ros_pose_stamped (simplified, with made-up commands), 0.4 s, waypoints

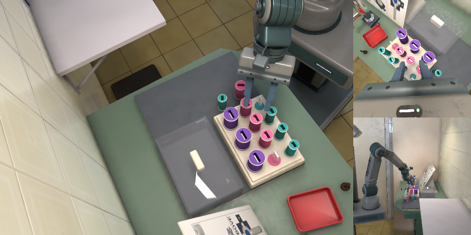R 468 106 161, 44 22 -87, 44 -90 0, 37. Camera 781 285 874, -20 -37 -91, -70 70 -13
pose: {position: {x: 0.4683, y: 0.1055, z: 0.1608}, orientation: {x: -0.942, y: -0.218, z: -0.248, w: 0.058}}
gripper: {position: 0.0367}

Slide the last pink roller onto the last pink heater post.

pose: {position: {x: 0.4172, y: 0.0175, z: 0.1034}, orientation: {x: -0.956, y: -0.238, z: -0.166, w: 0.041}}
